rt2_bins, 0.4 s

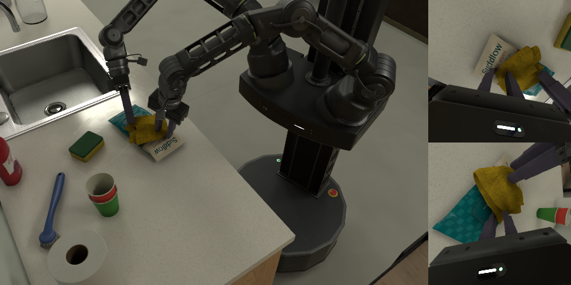R 528 -361 56, 32 52 -79, 44 66 61, 20. L 494 -244 54, 4 -24 -97, 20 -95 24, 30. Camera 1019 411 917, -51 -43 -74, -65 76 0

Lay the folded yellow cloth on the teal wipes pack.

0 126 124 134 128 128 128 204 126 135 128 128 128 128 185
